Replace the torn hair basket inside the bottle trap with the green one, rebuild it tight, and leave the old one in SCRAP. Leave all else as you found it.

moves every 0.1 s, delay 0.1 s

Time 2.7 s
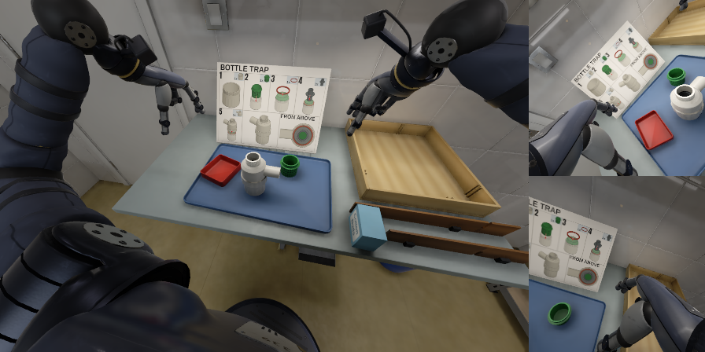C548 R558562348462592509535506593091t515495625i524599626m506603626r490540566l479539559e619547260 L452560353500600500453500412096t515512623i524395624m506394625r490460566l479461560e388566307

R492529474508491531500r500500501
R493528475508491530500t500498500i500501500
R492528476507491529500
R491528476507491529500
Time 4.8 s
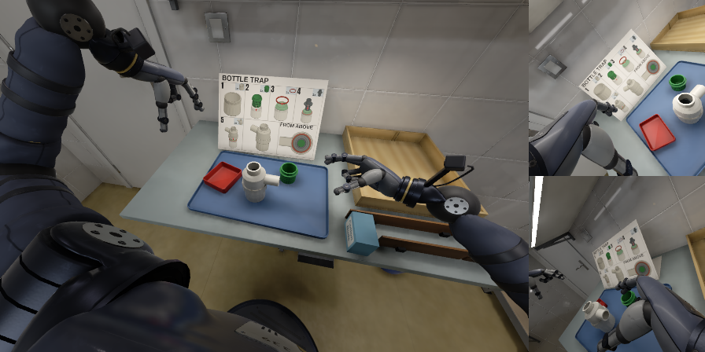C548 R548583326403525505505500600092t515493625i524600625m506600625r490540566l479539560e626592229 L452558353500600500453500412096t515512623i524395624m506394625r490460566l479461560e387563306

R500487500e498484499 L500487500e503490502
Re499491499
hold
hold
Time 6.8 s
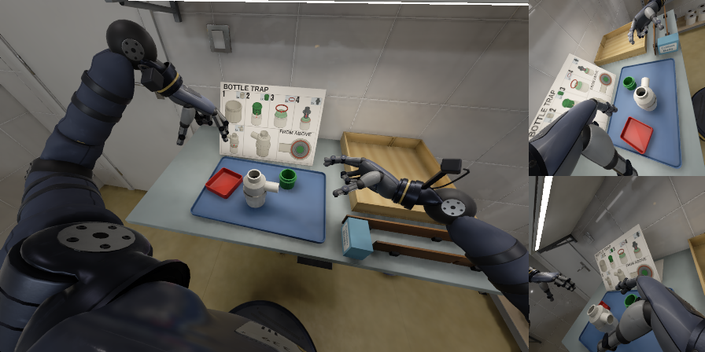C548 R548585326403525505505500600092t515493625i524600625m506600625r490540566l479539560e625593228 L464575350483598491407481467096t515512623i524395624m506394625r490460566l479461560e397572316

L523514494497533501500e516500516
L523513494497534500500e516498516
L523513493497535499500e517497516
L524512493497535498500e519495517
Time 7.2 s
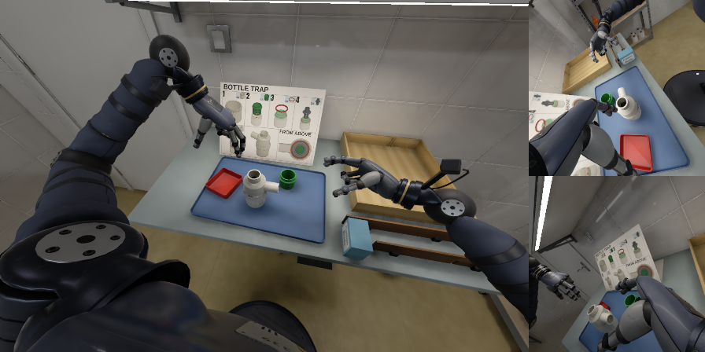C548 R548585326403524505505500600092t515493625i524600625m506600625r490540566l479539560e625593228 L474581347479598497404480517096t515512623i524395624m506394625r490460566l479461560e404571323

L524511493498535497500e518492516
L522509493498534497500e517488515
L521508493498533497500e518486515
L519507494498532496500e518487514
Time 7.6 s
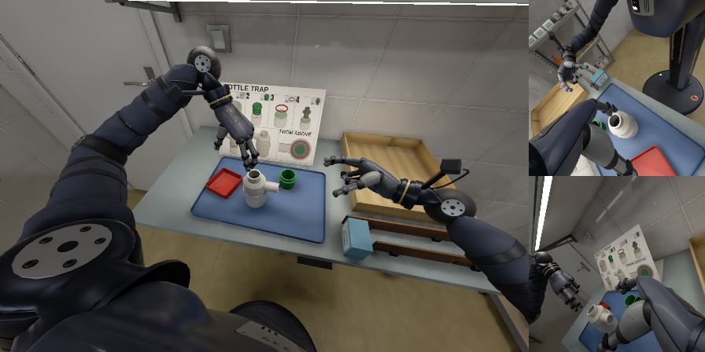C548 R548585326403525505505500600092t515493625i524600625m506600625r490540566l479539560e625593228 L484585345483598503424485563096t515512623i524395624m506394625r490460566l479461560e412566330

L518507495497530496500e516485512
L516506495497527496500e516483511
L514504496497525496500e514483509
L511503497498523496500e514484508
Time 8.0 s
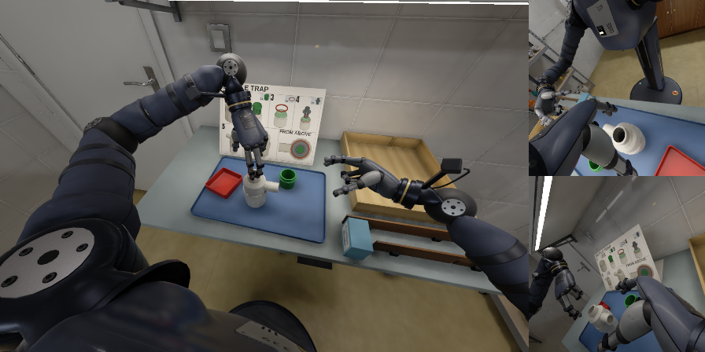C548 R548585326403525505505500600092t515493625i524600625m506600625r490540566l479539560e625593228 L491588342490599505455492589096t515512623i524395624m506394625r490460566l479461560e419560335

L509503498498521497500e512482507
Re500500500 L507503498497519497500e511482505
L506502499497516497500e510484504
L504501500498513497500e509484503
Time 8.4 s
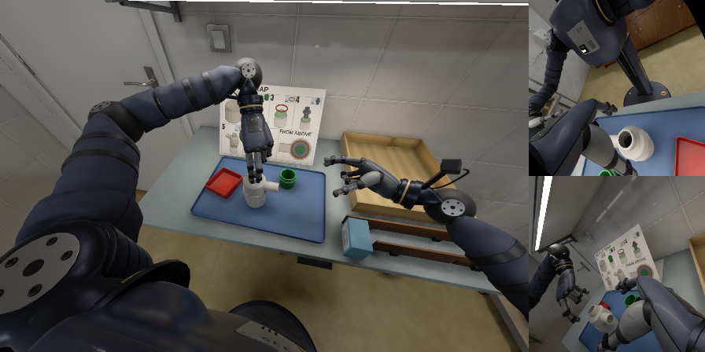C548 R548585326403525505505500600092t515493625i524600625m506600625r490540566l479539560e625593228 L495590342496600503481497598096t515512623i524395624m506394625r490460566l479461560e424553337

L503501500498511498500e507486502
L502500500498509498500e507489502
L502499501499507498500e504491501
L500500501500505499500
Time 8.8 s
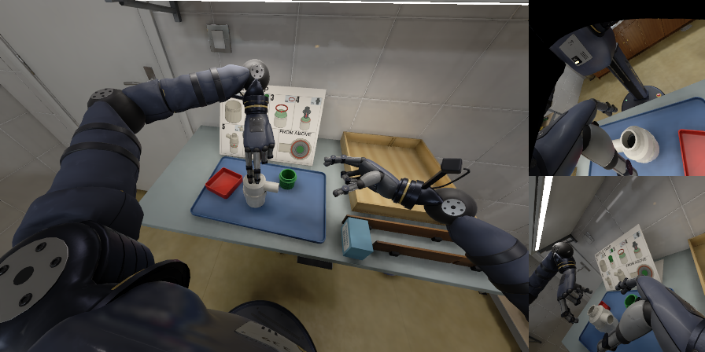C548 R548585326403525505505500600092t515493625i524600625m506600625r490540566l479539560e625593228 L496590342500600500495500600096t515512623i524395624m506394625r490460566l479461560e427547338

L500500500500503500500e502494500
L500500500499502500500
hold
L500500500500500500500
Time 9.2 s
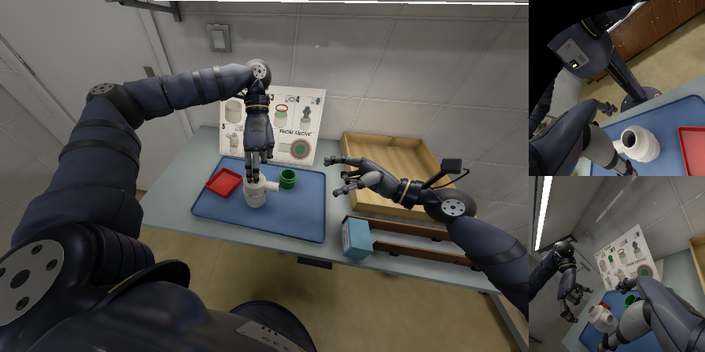C548 R548585326403525505505500600092t515493625i524600625m506600625r490540566l479539560e625593228 L496589342500600500498500600096t515512623i524395624m506394625r490460566l479461560e428546338

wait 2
L500504500t500495501i500506501m500505500
L500511500
L500521500m500505500
L500529500t500495501i500502500m500501500
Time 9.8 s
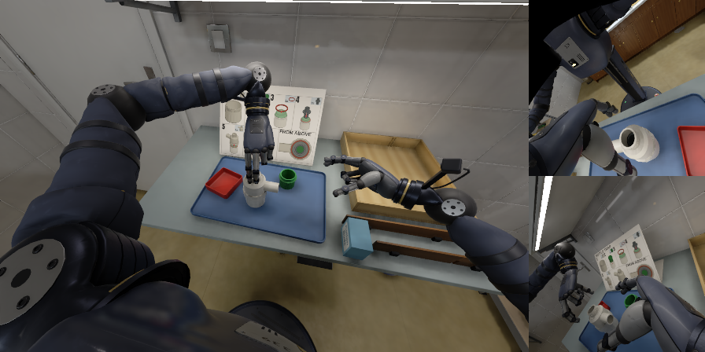C548 R548585326403525505505500600092t515493625i524600625m506600625r490540566l479539560e625593228 L496592342500600500498500600094t515508624i524400625m506398625r490460566l479461560e427548338

L500531500t500498500i500501500m500502500
L500528500i500499500e499508500
L500519500i500499500
L500510500
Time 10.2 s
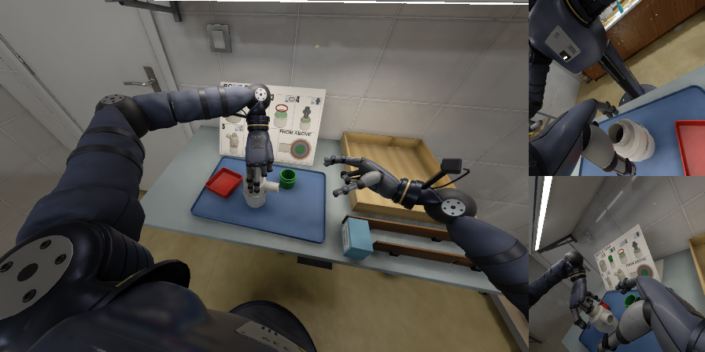C548 R548585326403525505505500600092t515493625i524600625m506600625r490540566l479539560e625593228 L496605342500600500498500600090t515505624i524401625m506400625r490460566l479461560e428552338

L500504500
hold
L500500500
Lt500494500i500504500m500504500
Lt500487500i500512500m500512500
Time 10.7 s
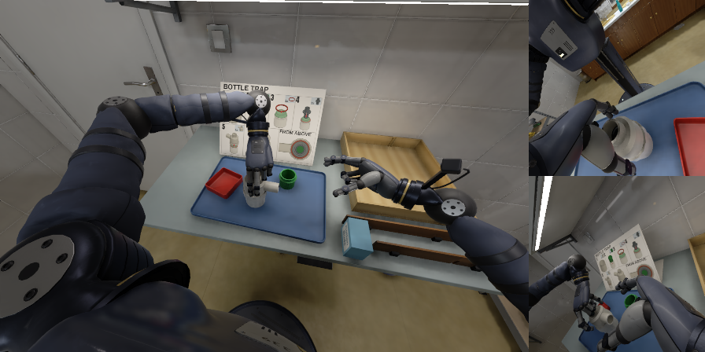C548 R548585326403525505505500600092t515493625i524600625m506600625r490540566l479539560e625593228 L496607342500600500498500600090t515505624i524401625m506400625r490460566l479461560e428552339

Lt500487500i500512500m500512500
Lt500487500i500511500m500512500
Lt500499500i500510500m500511500
Lt500486499i499506500m500505499r500499498l500500498
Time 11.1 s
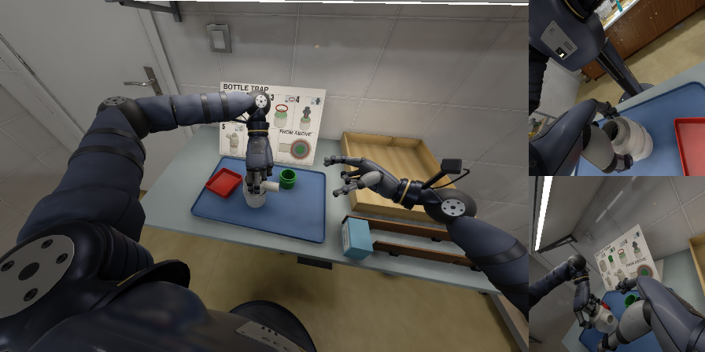C548 R548585326403524505505500600092t515493625i524600625m506600625r490540566l479539560e625593228 L496607342500600500498500600067t515494624i524412625m506412625r490460566l479461560e428552338

Lt501470497i499511500m500510499r500500497l501500497
Lt503456492i498515499m500514497
Lt503460492i499517499m500516497r500500497l501499497
L500500499t503460491i499520498m500519496r500500497
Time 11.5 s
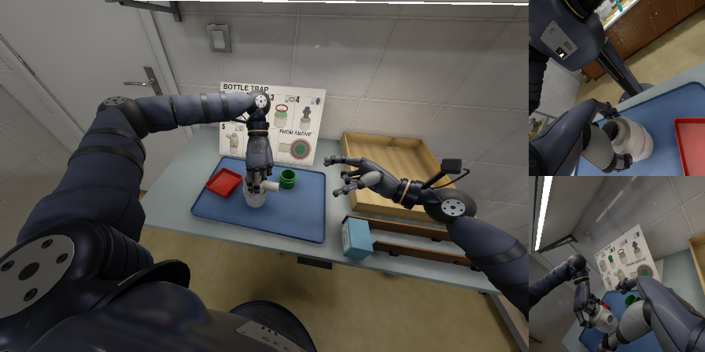C548 R548585326403525505505500600092t515493625i524600625m506600625r490540566l479539560e625593228 L496607342500600500498500600064t515492624i524413626m506413625r490460564l479461557e428552338

Ll501500498
Li498520498r500500497l500500498
Ll500500498
hold
L500496499t503462492i498519498m500518496r500499497l500499498
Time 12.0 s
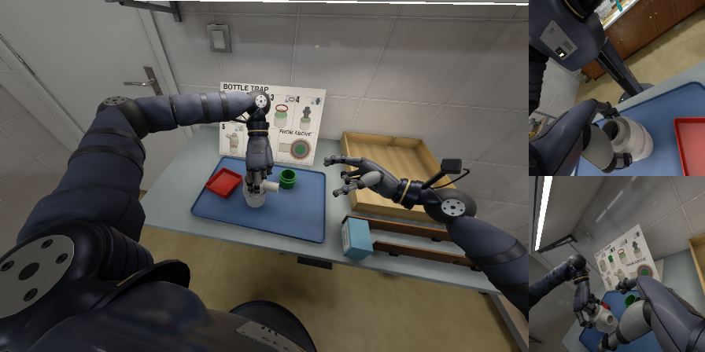C548 R548585326403525505505500600092t515493625i524600625m506600625r490540566l479539560e625593228 L496607342500600500498500600064t515492624i524413626m506413625r490460560l479460554e428552338

L500491499t503464493i498518499m500517497l500499498
L501480500
L503471499500501500500t503465494m500516497r500499499l500499499
L511467494500504500500t502466494i499518499l500499499
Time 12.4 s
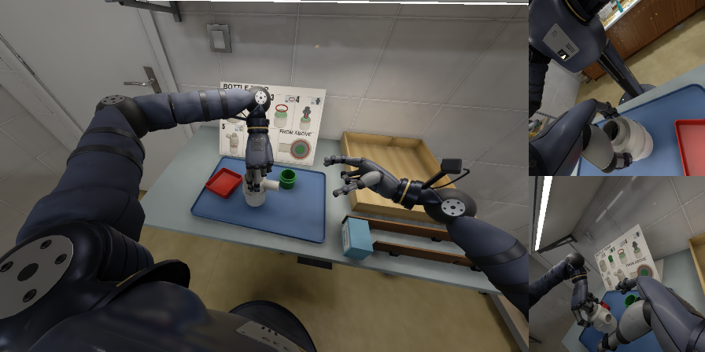C548 R548585326403525505505500600092t515493625i524600625m506600625r490540566l479539560e625593228 L496601342500600500498500600064t515492624i524413626m506413625r490459557l478459552e428550338

L522470488500507500500r499499499e522485506
L534476482500510500500e533485508
L543481478500513500500e544489509
L545484476500514500500r500499499e548489507
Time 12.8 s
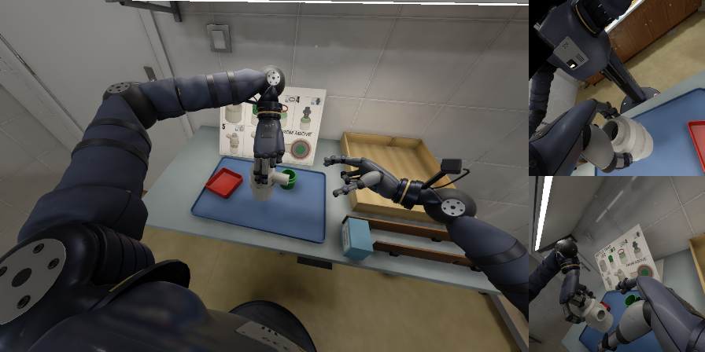C548 R548585326403525505505500600092t515493625i524600625m506600625r490540566l479539560e625593228 L507590336500600500510500599064t515492624i524413626m506413625r490458556l478458551e441545342

L542486477500513500500
L531490483500510500500
L519494490500506500500
L509497495500503499500
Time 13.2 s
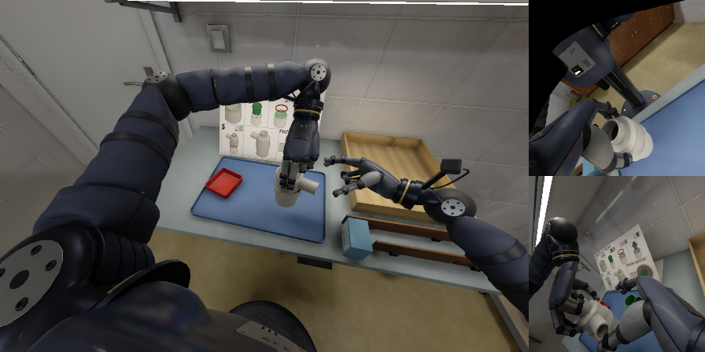C548 R548585326403524505505500600092t515493625i524600625m506600625r490540566l479539560e625593228 L522585328500600500527500596064t515492624i524413626m506413625r490457556l478458551e457542343

L503498498
hold
hold
hold
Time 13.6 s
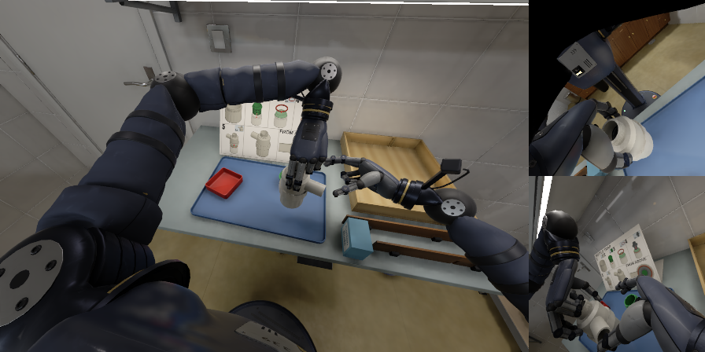C548 R548585326403524505505500600092t515493625i524600625m506600625r490540566l479539560e625593228 L524584327500600500529500596064t515492624i524413626m506413625r490457556l478458551e458542342

hold
R497508500t500501500i500499500m500499500
R493517500t500508502i500496501m500496500r500501498l500500499
R487527500500500501500t500502500i500499500m500499500r500500499l499500500
R484534501t500509502i500495501m500495500r500500498l500500498
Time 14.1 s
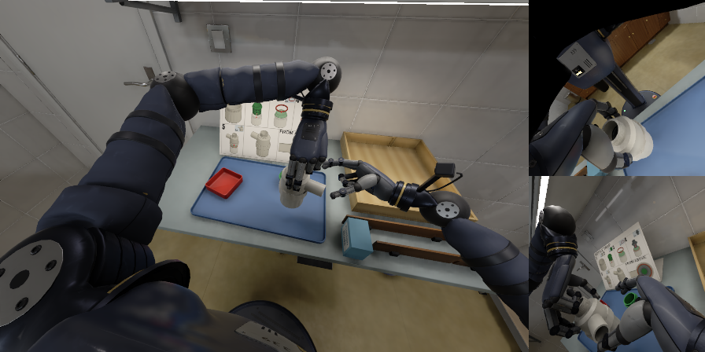C548 R546589326403524505505500600086t515497625i524598626m506598625r490540565l479539559e623597228 L524584327500600500529500596064t515492624i524413626m506413625r490457556l478458551e458542342

R480536501t500497499i500501500m500499500r500500501l500500501
R477533501t500505501i500497501m500496500r500500499l500500499
R472521501t500496499i500502499m500501500r500500501l500500501
R470510501t500503500i500498500m500498500r500500499l500500499
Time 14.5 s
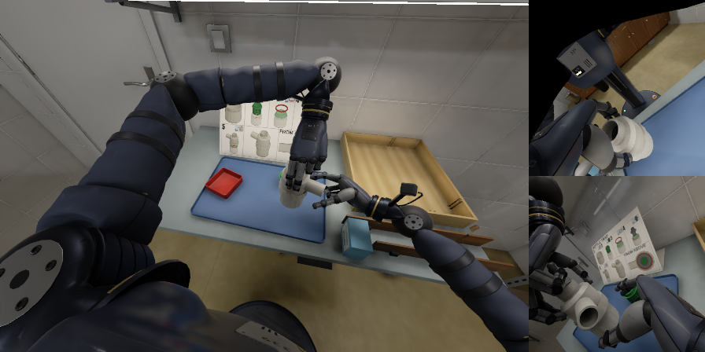C548 R537604326403524504504500600081t515499626i524596626m506595625r490540565l478539559e618604230 L524584327500600500529500596064t515492624i524413626m506413625r490457556l478458551e458542342

R473502500t500507501i500496500m500497500r500500497l501500497
R479500500t500497499i500502500m500503500r500500501l500500501
R486499500i500503499
R492500500r500500502l500500502
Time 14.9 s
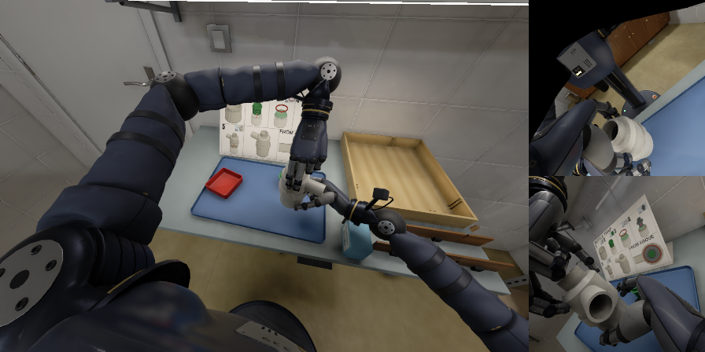C548 R526605327403524504505500600080t515501626i524596626m506595625r490540564l479539558e616604234 L524584327500600500529500596064t515492624i524413626m506413625r490457556l478458551e458542342

R497500500r500500501
hold
hold
Rt500503500i500495500m500496500
Rt500511500i500487500m500488500
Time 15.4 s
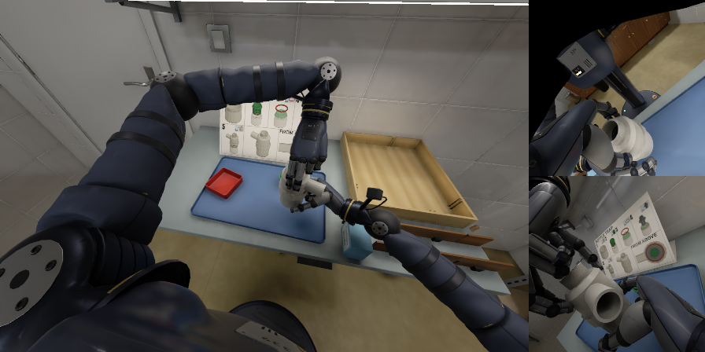C548 R525605327403524505505500600087t515496625i524598625m506598625r490540566l479539559e615604235 L524584327500600500529500596064t515492624i524413626m506413625r490457556l478458551e458542342

hold
Rt500510500i500488500m500488500
Rt500509499i500495500m500489500
Rt500498500i500499500m500500499
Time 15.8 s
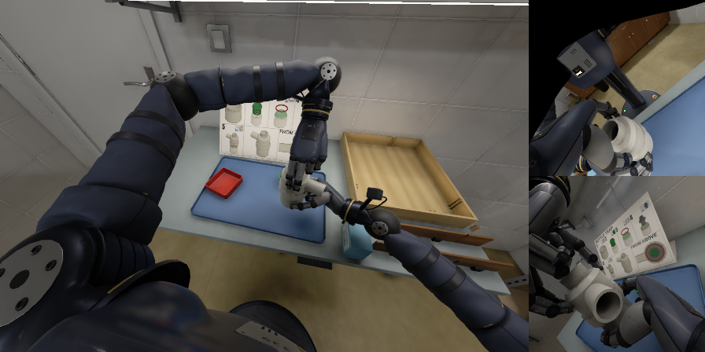C548 R525605327403524505505500600064t515506625i524585625m506586626r490540566l479539559e615604235 L524584327500600500529500596064t515492624i524413626m506413625r490457556l478458551e458542342

Rt500512500i499494500m500495499r500501499l500500499
Rt501527497i499487499m500489497r500500497l501500497
Rt502539493i499481498m500482496
Rt503537493i499481498r500500497
Rt503538492i499478497m499480496r500500497l501501497
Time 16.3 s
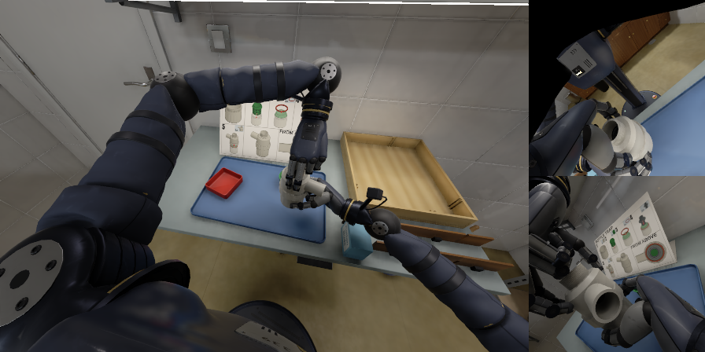C548 R525605327403524505505500600061t515509625i524585625m506585625r490540563l479539557e615604235 L524584327500600500529500596064t515492624i524413626m506413625r490457556l478458551e458542342

Rr500500497
Rr500500497
Rr500500497l500500498 L500499499501499500500
L500499499501495500500
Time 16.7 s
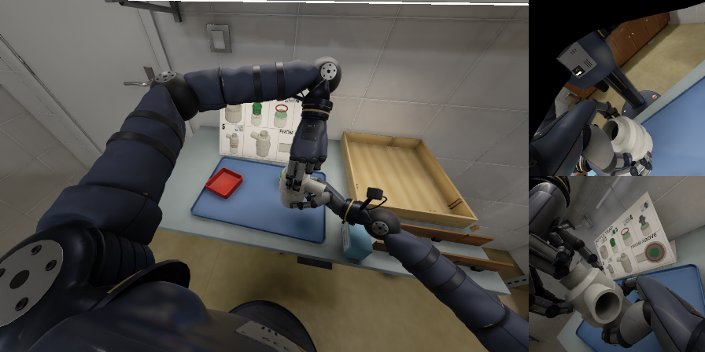C548 R525605327403524505505500600060t515509625i524584625m506584625r491540560l479540554e615604235 L524584327500600500529500596064t515492624i524413626m506413625r490457556l478458551e458542342

L500499500500490500500
Ri498479497r499501498l500501498 L500499500500486500500t505466494i497518499r500499500
L500499500500482500500e485496499
L500499500500478499500t510466494m499518497
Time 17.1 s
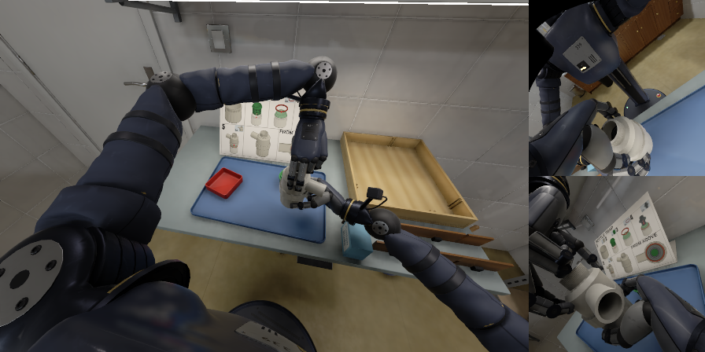C548 R525605327403524504504500600060t514509625i524584625m506585625r490540558l479540552e615604235 L524584327500600501514499599064t509491624i525413626m507412625r490457556l478458551e454542342

L500499500500475499500t514466494
Rt506537492r500502499l500501499 L500499500500470499500
L499499501500464499500t518467494e467497495
L499499501500455499500
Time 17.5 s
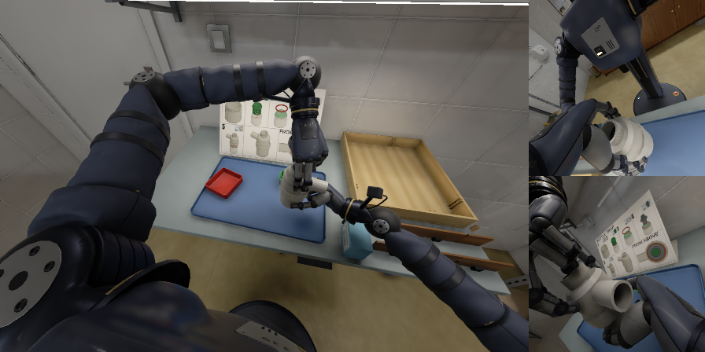C548 R525605327403524503503500600060t514509624i524584625m506585626r490542556l478541551e615604235 L524584327500600501477499597064t509491624i525413626m507412626r490457556l478458551e443541341

L499499500500448499500
L499499499500445499500t503463493i498519498e456491485
Rt505536493 L499499499500446499500
L499499499500451499500t500464493e471477482
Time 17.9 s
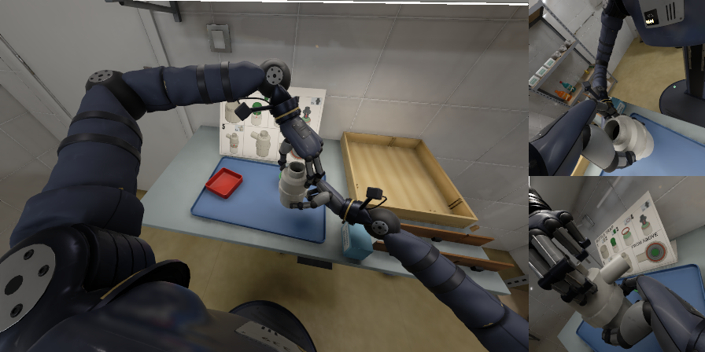C548 R525605327403524504504500600060t515509625i524584625m506584625r490542556l478542550e615605235 L524584327500600501417500556064t521492625i523412626m505414625r490457556l478458551e425538336

L500499498500456499500
Rt504536493i498481498m500483496 L500499498500458500500t500465493m501515497
L500500499500459500500
L500500499500459499500t500466494i499518499
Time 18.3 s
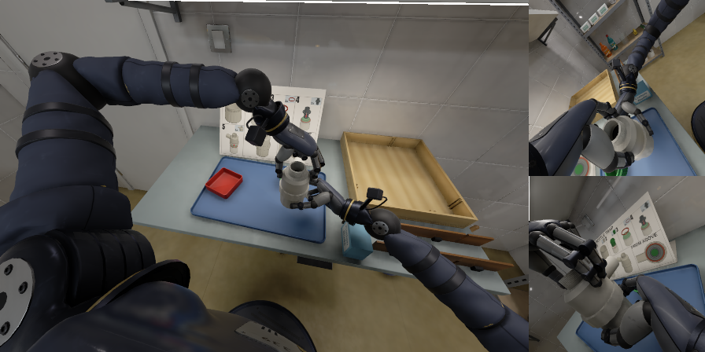C548 R525605327403524504504500600060t516508625i523584625m506584625r490542556l478542550e615604235 L524584327500600500400500495064t519492624i523413625m505414625r490457556l478458551e420528331

L501499499501459499500e513472495
L501499499501458500500e524467496
L501499499501455500500
L501500500500451500500t503465493e546470499
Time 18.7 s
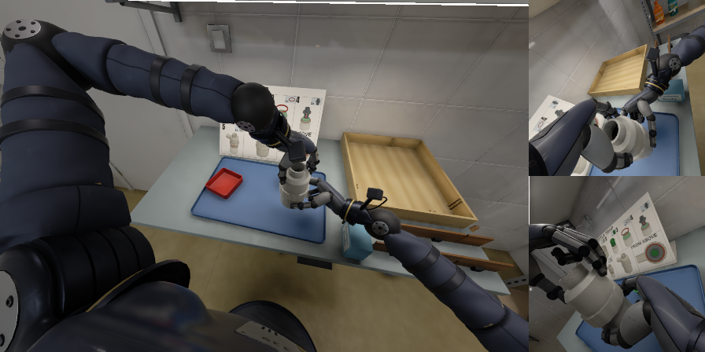C548 R525605327403524504504500600061t515508625i523584625m506584625r490542556l478542550e615605235 L524584327500600500421500439064t516492624i524413626m506413625r490457556l478458551e428517329

L501499500501447500500
L501499501501446501500t503464493i498519499m500517497e561471495
L501499500501445501500
L500499500501445501500e558484491
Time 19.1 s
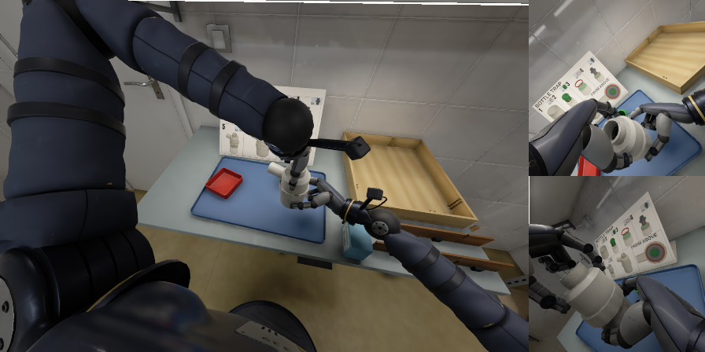C548 R525605327403524504504500600060t515508625i523584625m506584625r490542556l478542550e615604235 L524584327501600499485499401064t515492624i524413626m506413625r490457556l478458551e451506328

L500499500501448501500
L500500500501456501500
L499500500501466501500t502476497i498512499m500511498
L499500500501478501500t501494500i500503500m500503500e517498496
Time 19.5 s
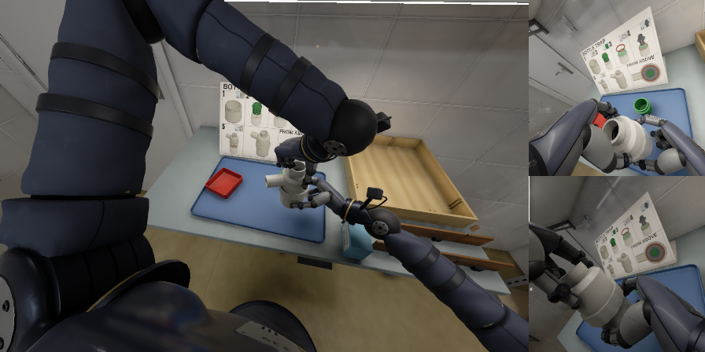C548 R525605327403524504504500600061t516508625i523584625m506584625r490542556l478542550e615604235 L524584327501600500552500414064t515492624i524413626m506413625r490457556l478458551e467504325

L499500500500487501500t500501500i500499500m500499500
Lt500502500i500497500m500498500
Rt502536493i499481497 L500500500500498500500t501503500i500496500m500496500
Lt501505500i500495500m500495500r500501501l500500501
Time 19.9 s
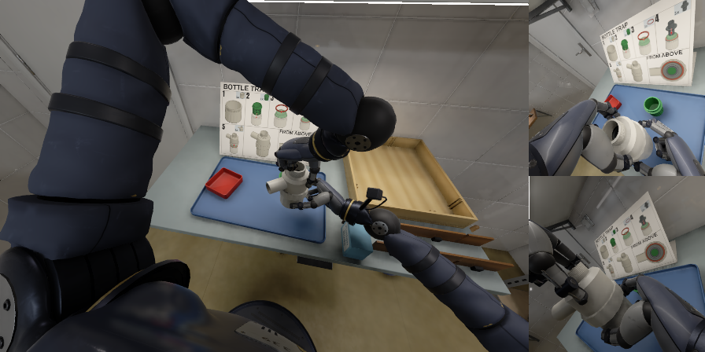C548 R525605327403524504504500600061t516508625i523584625m506584625r490542556l478542550e615604235 L524584327500600500565500424069t514495624i524411626m506411625r490457556l478458551e470504325

Lt501510500i500492500m500491500r500502504l500502504
Lt500507500i500495500m500495500r500501503l500501503
L500498499t500503500i500499500m500498500r500502506l501502505
L500493499r500500504l500500503
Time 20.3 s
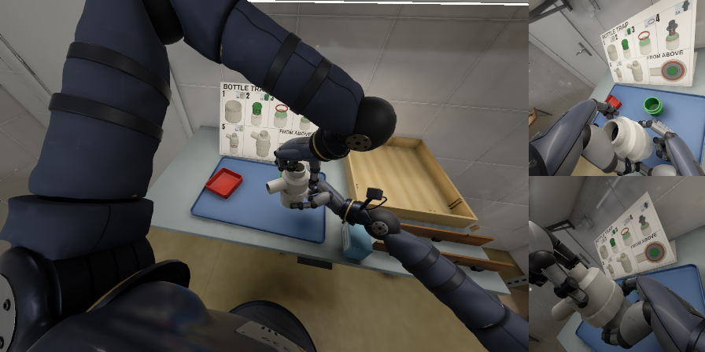C548 R525605327403524505505500600060t515508625i523584625m506584625r490542556l478542550e615604235 L524584327500600501566500424085t515503624i524403626m506403625r490458559l478460554e470504324

Rt503535493i499482498 L500488500500502500500t500494500i500504500m500505500r500501506l501501505
L499485500500506500500t500488500i500511500m500512500
L499486500500513500500t500488500m500512500r500501503
L499492500500523500500t500488500i500510500m500512500
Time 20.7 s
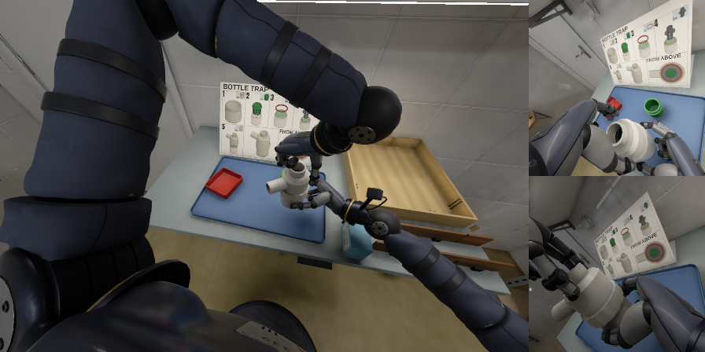C548 R525605327403524505505500600061t515508625i523584625m506584625r490542556l478542550e615604235 L524579327500600501561500421069t515495624i524411626m506411626r490460565l479461559e466502324

L500497500500533500500t500490500i500509500m500505500
L500500499500543500500t500497500i500504500m500505500e464504505
L499500499500550500500t500497500i500505500m500504500
L499500499501553500500m500503500
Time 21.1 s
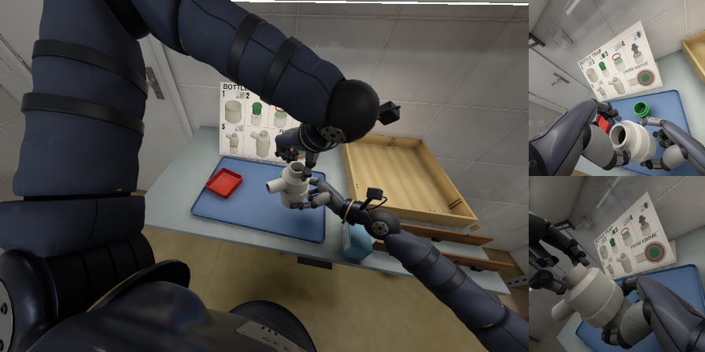C548 R525605327403524505505500600061t515508625i523584625m506584625r490542556l478542550e615604235 L524578327500600500512500401051t516486624i524420626m506420626r490460566l479461559e451504326

L499500500500553500500t499501500i500501500e444525508
L499500501500553500500t500497499i499503499m500502499
L499500500500552500500t500499500i499500500m500501500
L499500500500548499500e458531501
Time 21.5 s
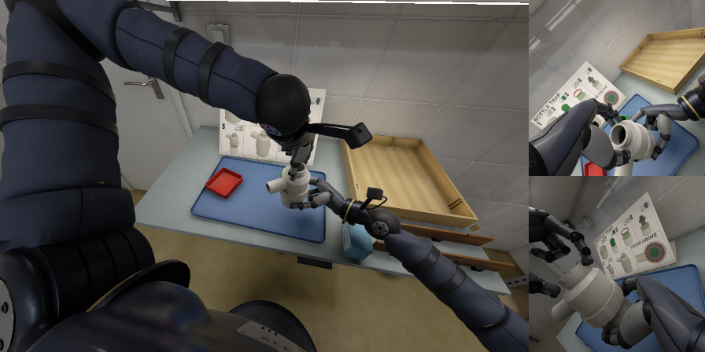C548 R525605327403524505505500600061t515508625i523584625m506584625r490542556l478542550e615604235 L524577327499600501439500421046t515484624i524423625m506423625r490460566l479461559e429516329

L500500501500545499500i500499500m500499500
L500500501500544500500
L501500500499543500500
L501500501499543500500
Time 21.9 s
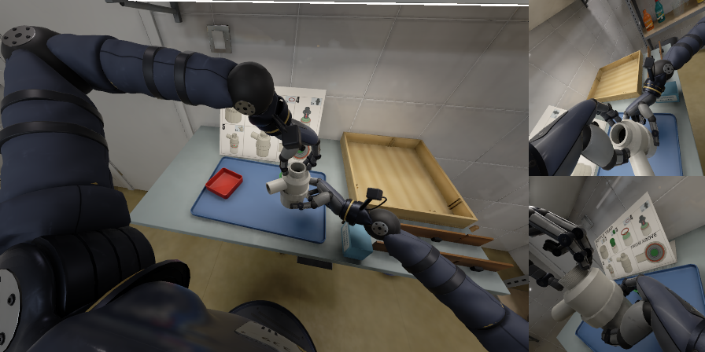C548 R525605327403524505505500600061t515508625i523584625m506584625r490542556l478542550e615605235 L524578327499600502403500476046t515484624i523423625m506423625r490460566l479461559e420527330

L500500501499543500500
L500500500500544500500
L500500500500548500500
L501500500500551500500
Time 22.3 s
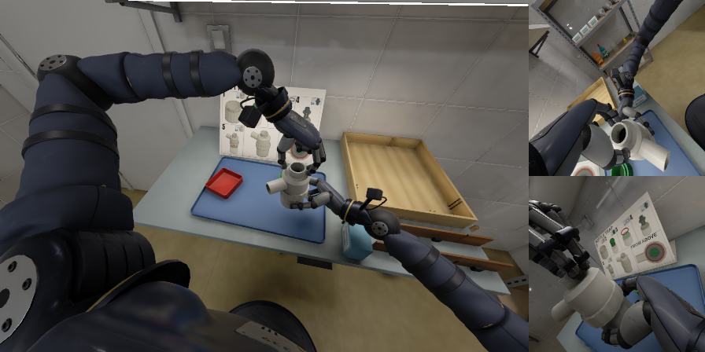C548 R525605327403524505505500600061t515508625i523584625m506584625r490542556l478542550e615605235 L524578327500600501408499539047t515484624i523423625m506422625r490460566l479461559e425536335

L501500500500553500500e540511516
L501500500500553500500
L501500500500553501500e549504511
L500501500500553501500
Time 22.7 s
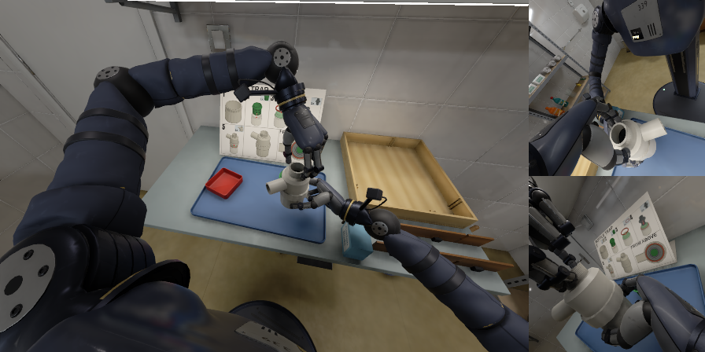C548 R525605327403524505505500600061t515508625i523584625m506584625r490542556l478542550e615605235 L524578327501600500460500592047t515484624i523423625m506422625r490460566l479461559e443540341

L500500500501546501500e543498504
L500500500501537501500
L500500499501525501500
L500500499501514501500
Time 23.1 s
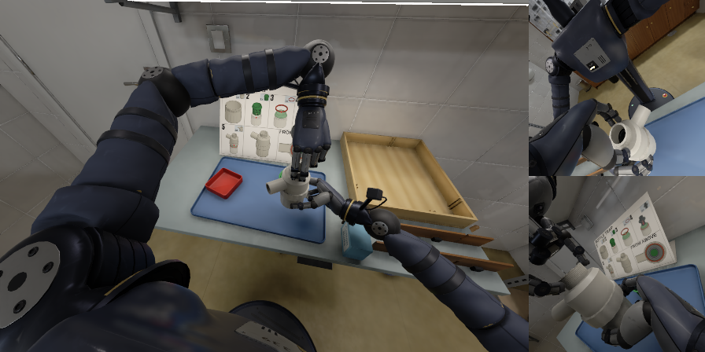C548 R525605327403524505505500600061t515508625i523583625m506584625r490542556l478542550e615605235 L524578327501600500521500598047t515484624i523423625m506422625r490460566l479461559e457540342

Rt504535494
hold
L500500500500500500500
hold
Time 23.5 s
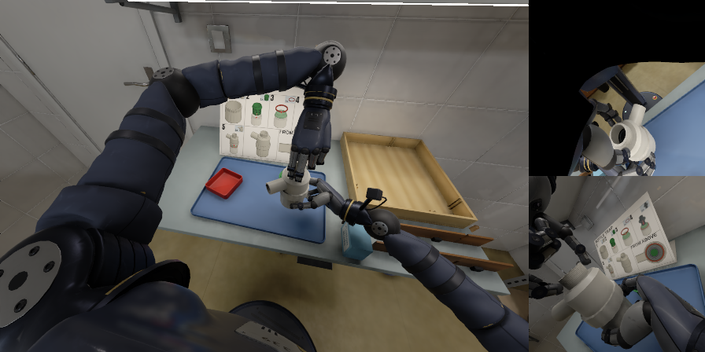C548 R525605327403524505505500600061t515508625i523584625m506584625r490542556l478542550e615605235 L524578327500600501529499596047t515484624i523423625m506422625r490460566l479461559e458540342

hold
L499501499t500496500i500503500m500503500
Lt500495500i500505500m500505500
L500501499500499500500t500495500
L500500500t500495500i500505500m500505500
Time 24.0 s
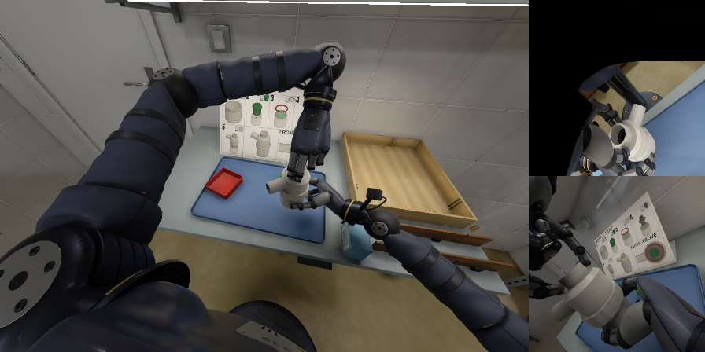C548 R525605327403524505505500600061t515508625i524583625m506584625r490542556l478542550e615605235 L524578327500600500529500596040t515481625i523426625m506426625r490460566l479461559e458540342

L500500500500498500500t500501500i500505500m500505500
L500500500500495500500t500495499i500502500m500502500
L500500500500486500500t501480495i499508498m500507497r500499498l500500498e487496499
Rt503536493 L499500500500474500500t503466489i498513496m500512495r500500497
